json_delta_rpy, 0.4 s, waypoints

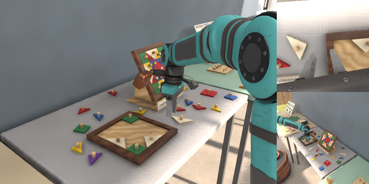R 203 -663 79, 0 1 -100, 44 90 1, 34. Base. Camera 284 209 526, 5 -92 -39, -100 -6 1

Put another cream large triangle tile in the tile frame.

{"arm": {"position": {"x": -48.7, "y": -66.8, "z": -28.2}, "rotation": {"roll": -0.2, "pitch": 0.1, "yaw": 10.2}}}
